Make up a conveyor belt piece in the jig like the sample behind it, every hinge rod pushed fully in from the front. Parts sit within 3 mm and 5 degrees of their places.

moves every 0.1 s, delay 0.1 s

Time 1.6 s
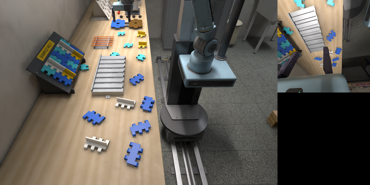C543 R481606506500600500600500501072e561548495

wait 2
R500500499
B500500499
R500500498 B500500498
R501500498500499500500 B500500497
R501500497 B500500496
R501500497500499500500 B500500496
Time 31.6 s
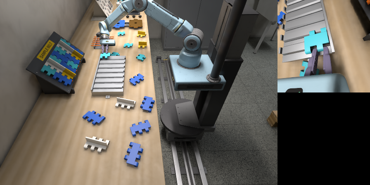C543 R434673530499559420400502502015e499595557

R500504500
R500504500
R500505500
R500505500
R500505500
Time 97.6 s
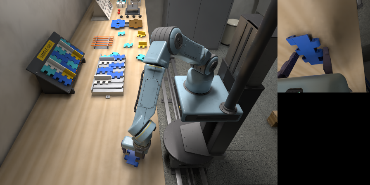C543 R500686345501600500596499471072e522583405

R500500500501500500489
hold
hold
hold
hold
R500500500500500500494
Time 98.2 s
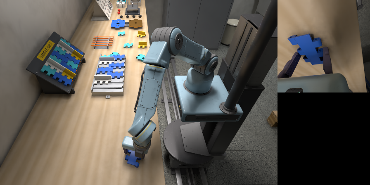C543 R500686345501600501596500471065e522583405

hold
hold
R500487501
R498474505500501500500
R492466519499506501500
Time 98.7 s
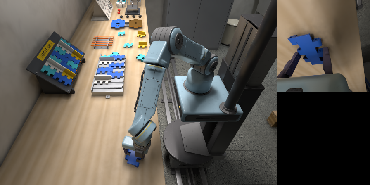C543 R500682345501600501596500471065e523580407

R486469534500512500500
R481478547500516499500
R478490554500519499500
R476496556500521500500
R477497555500522500500
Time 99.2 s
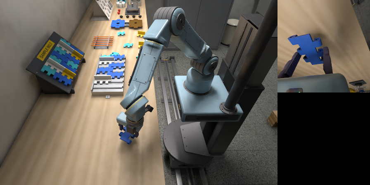C543 R490671368501600500584499446065e524568424

R477498555501523500500
R477498555501523500500e497492529
R477497555500524500500
R477497557500525499500
R477498555500523499500
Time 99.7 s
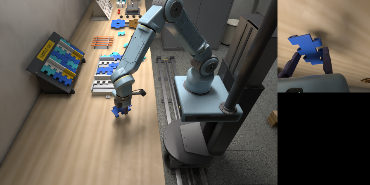C543 R478669398501600500552499415065e523563440

R476498555500522500500
R476497556500522500500
R478497555500520500500
R479499552501517500500
R481501546501514500500
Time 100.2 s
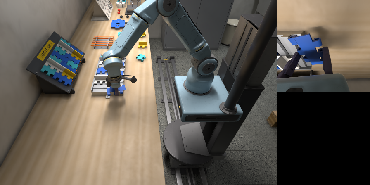C543 R465668428501600499514499401065e521562452

R486505532500509500500
R493508518500504500500
R497505507
hold
R500500500
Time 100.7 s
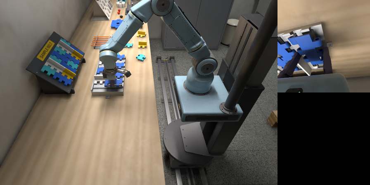C543 R460670441501600499502499400065e519564456

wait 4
R499501500500501500500
R499502500
R498503500
R498503500
R499504501501500500500
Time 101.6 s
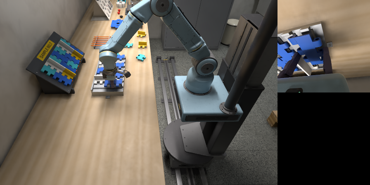C543 R460671440501600499502499400065e518565456

R500504501
R500505500
R500505500
R500506500
R500506500
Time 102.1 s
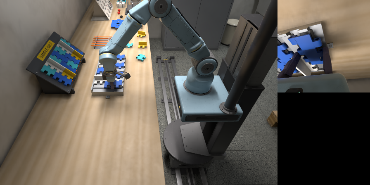C543 R459674441501600500502500400065e516566456

R500506500
R500505500
R500504500
hold
hold
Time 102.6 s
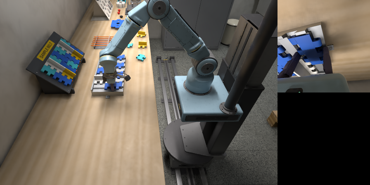C543 R459676441501600500502500400065e515567455

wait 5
R500500500500500500510
hold
hold
hold
hold
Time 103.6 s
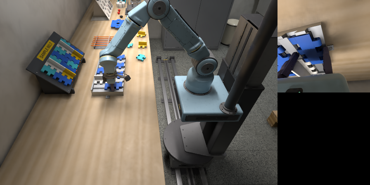C543 R459676441501600500502500400072e515567455

R500499499
R500496499
R500491499
R500485500
R500477500
R501470500
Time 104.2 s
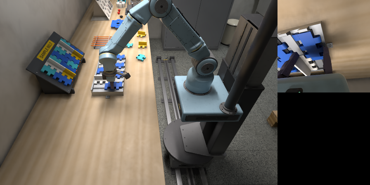C543 R459670440501600500502500400072e518564456

R501473500
R500482501
R500491500
R500496500
hold
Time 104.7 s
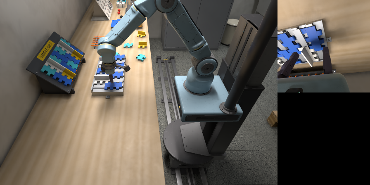C543 R460661440501600500502500400072e523561456

hold
hold
B500497500
B500489500
B500478500
B500467500
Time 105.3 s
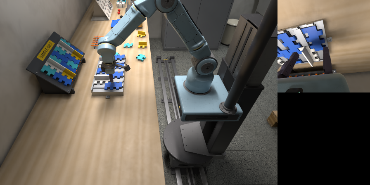C543 R460661443501600501502501400072e523561461

B500458499
B500452499
B500445500
B501440500
B501436499
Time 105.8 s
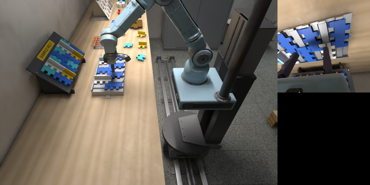C543 R459661469501600501502501400072e522561488

B500435499
B500436500
B501438500
B501441499
B500445499
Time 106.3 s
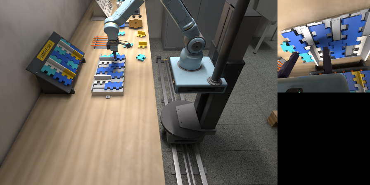C543 R459661505501600500501500400072e522561523

B500451500
B501458500
B501467500
B500478500
B500488500
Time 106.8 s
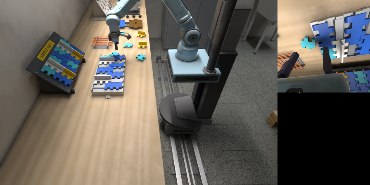C543 R458661528501600500501500400072e522561544

hold
hold
hold
hold
hold
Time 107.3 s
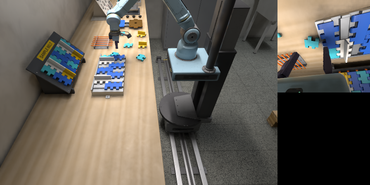C543 R458661529501600500501500400072e522561545

R505502510500494500500
R511505522500487500500
R516507535500477500500
R519509542500468500500
R520509544500465501500
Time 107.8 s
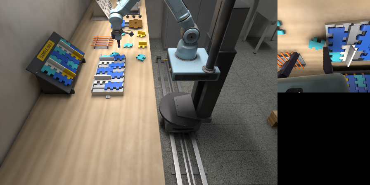C543 R464663541501600501527500404072e525559554

R520508542500464501500
R519508539500464500500
R518508539500464500500
R518508540500465500500
R520509541500465500500
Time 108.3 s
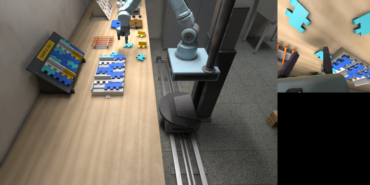C543 R474668563500600500582500442072e531557570

R520511541500467500500
R518512539500472500500
R513512528500482500500
R507512514500491500500
R503507505
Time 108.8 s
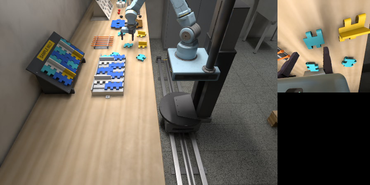C543 R483674581500600500599500487072e534559583

R501502502
hold
hold
hold
R499505499
R499511498500502499500
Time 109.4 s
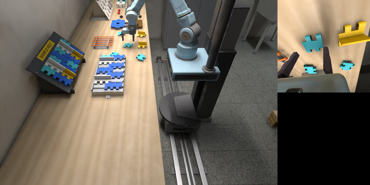C543 R483675582500600500599500488072e534560583

R499516497500503499500
R499517497501503500500
R500514498
R500510500500501500500
hold
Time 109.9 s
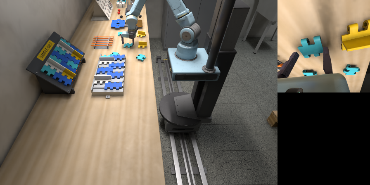C543 R483683581501600501599500484072e528564583

R500501500
hold
hold
R500500500500500500488
hold
hold
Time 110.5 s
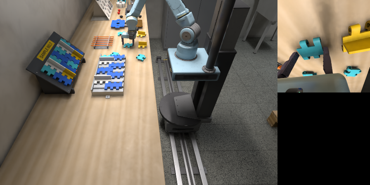C543 R483684581500600500599500484068e528564583

hold
hold
R500500500500500500494
hold
hold
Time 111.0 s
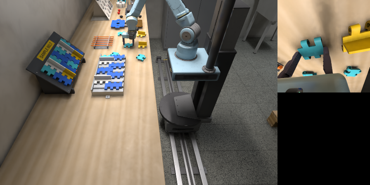C543 R483684581500600500599500484064e528564583

R500486500
R500469499
R499452495500499500500
R497445488
R492454470500498500500
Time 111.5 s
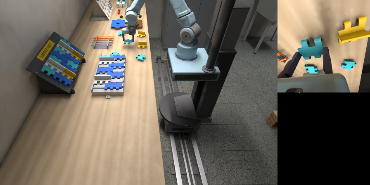C543 R482669579500600500599500485064e539555578

R487470452
R484487442499498499500
R484496439499497499500
R483500439500497500500
R482501438500498500500
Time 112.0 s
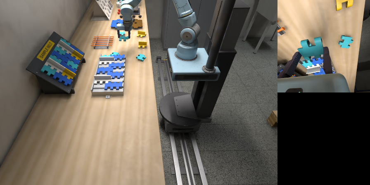C543 R475657552501600500599499489064e535554565

R483500438500498500500
R483500437499497500500
R484500438499497501500
R484500440500498501500e477515475
R483500438500498500500
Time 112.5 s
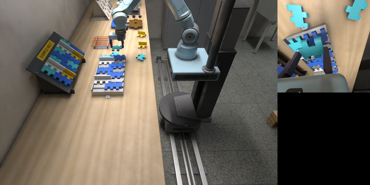C543 R466658518501600500600499494064e522561551

R483500439499498500500
R483500438499497500500
R484500439500497500500
R484500440500498500500
R484500439500498500500
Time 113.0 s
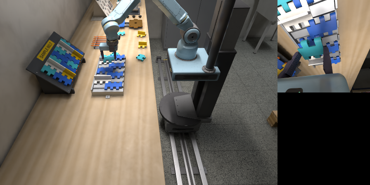C543 R457658484501600500600499498064e510573532

R483501438
R483503439499498501500
R485513446499498501500
R488523457
R493526476
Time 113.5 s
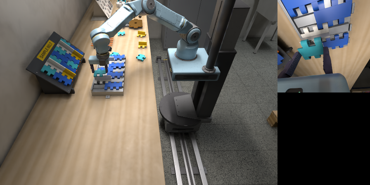C543 R448662453501600500600499502064e503593509

R497522492
R499512500
hold
hold
R500500501
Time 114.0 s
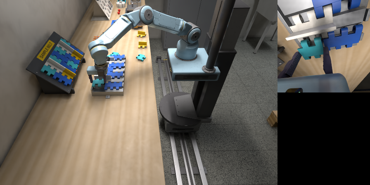C543 R447669449501600500600499502064e502597507

hold
hold
hold
R500501500501499500500
R500503499
R500504499501500500500
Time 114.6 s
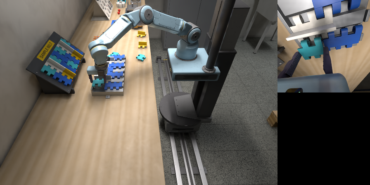C543 R447670449501600500600499502064e502598506

R499504500
R500505500
R500505499
R500505500
R500505500
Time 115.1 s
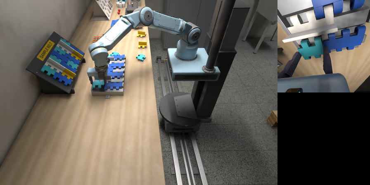C543 R447672449501600501600499502064e501599506

R500505500
R500505500
R500504500
hold
R500500500
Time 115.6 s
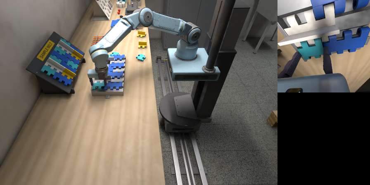C543 R447674449500600501600500502064e501600505

hold
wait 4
R500500499500500500510
hold
R500500500
hold
